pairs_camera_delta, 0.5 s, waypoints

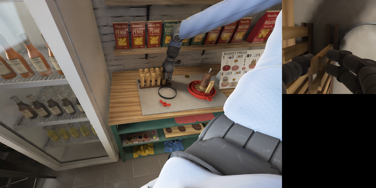R 195 -138 911, -2 54 84, 14 84 -53, 20, tips 0 -39 177, 15 4 174, -15 3 173. Base. Camera 638, 0 -73 -68

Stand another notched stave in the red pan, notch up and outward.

position x=+0 y=+2 z=+2 rotation rx=-0.9 ry=-0.1 rz=+0.0 grip=-2 thumb thumb_x=+0 thumb_y=+3 thumb_z=+0 index index_x=+0 index_y=-3 index_z=-1 middle middle_x=+0 middle_y=-3 middle_z=-1 | base forward=+0 left=+0 turn_left=-0.1
